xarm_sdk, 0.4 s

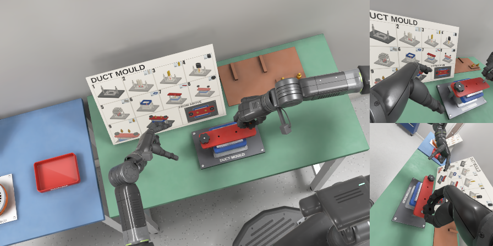R 430 -79 148, 1 0 -100, 51 86 1, 26, tips 15 24 125, 24 66 125, 7 64 126, -10 43 56, -22 42 51. L 531 164 142, -26 -70 -67, -94 34 0, 96, tips 15 11 123, 24 -102 125, 6 -105 125, -10 -40 66, -21 -39 59. Base. Camera 27 275 1641, 33 -12 -94, -56 -82 -10
right.set_servo_cartesian([429.8, -79.0, 147.8, 179.3, 0.6, 149.2])
right.set_gripper_position(228)
right.move_thumb(14.5, 24.3, 124.6)
right.move_index(23.5, 65.6, 125.0)
right.move_middle(6.8, 64.5, 125.9)
right.move_ring(-9.8, 42.8, 56.0)
right.move_little(-21.8, 41.7, 51.1)
left.set_servo_cartesian([530.8, 163.9, 141.7, 179.8, -47.8, -109.9])
left.set_gripper_position(850)
left.move_thumb(15.0, 10.9, 123.4)
left.move_index(23.8, -102.4, 125.4)
left.move_middle(6.0, -105.2, 125.1)
left.move_ring(-9.8, -40.1, 66.0)
left.move_little(-20.9, -38.9, 59.5)
base.move(0.0, 0.0, 0.0)

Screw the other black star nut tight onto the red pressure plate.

right.set_servo_cartesian([430.1, -79.0, 141.5, 179.6, 0.4, 147.6])
right.set_gripper_position(100)
right.move_thumb(16.5, 42.3, 119.6)
right.move_index(23.1, 58.5, 123.4)
right.move_middle(6.0, 52.5, 120.9)
right.move_ring(-9.9, 43.0, 55.8)
right.move_little(-21.5, 41.7, 51.2)
left.set_servo_cartesian([530.8, 164.0, 141.7, 179.9, -47.9, -110.0])
left.set_gripper_position(846)
left.move_thumb(15.0, 10.5, 124.1)
left.move_index(23.2, -103.8, 124.6)
left.move_ring(-9.8, -40.1, 65.6)
left.move_little(-20.6, -38.9, 59.5)
base.move(0.0, 0.1, 0.0)
